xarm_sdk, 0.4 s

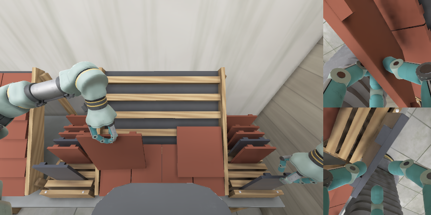R 271 -520 1007, -1 0 -100, -100 0 1, 35, tips 0 -25 147, 22 13 147, -23 13 147. L 357 205 1148, -21 0 -98, 98 0 -21, 5, tips 0 17 145, 3 -5 145, -7 -5 143. Base. Head 0 42. Camera 110 -1 1540, 74 0 -67, 0 -100 0
right.set_servo_cartesian([271.3, -519.7, 1007.4, 179.7, 0.2, -89.8])
right.set_gripper_position(209)
right.move_thumb(0.0, -24.7, 146.7)
right.move_index(22.2, 12.8, 146.5)
right.move_middle(-22.6, 13.1, 146.6)
left.set_servo_cartesian([357.2, 205.3, 1147.8, -168.1, 0.0, 89.8])
left.set_gripper_position(29)
left.move_thumb(0.0, 17.0, 145.4)
left.move_index(3.1, -4.9, 145.4)
left.move_middle(-6.7, -5.0, 143.4)
base.move(0.0, 0.0, 0.0)
head.move(0.1, 42.1)

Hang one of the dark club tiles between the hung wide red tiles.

right.set_servo_cartesian([271.2, -521.0, 985.9, 179.7, 0.2, -89.9])
right.set_gripper_position(134)
right.move_thumb(0.0, -21.1, 145.4)
right.move_index(18.2, 10.8, 145.3)
right.move_middle(-18.6, 10.1, 145.3)
left.set_servo_cartesian([369.4, 209.0, 1120.5, -168.4, 0.8, 89.8])
left.set_gripper_position(136)
left.move_thumb(0.0, -8.3, 129.8)
left.move_index(-24.9, 14.1, 116.4)
left.move_middle(18.7, 10.2, 120.5)
base.move(0.1, 0.0, 0.0)
head.move(0.2, 42.1)
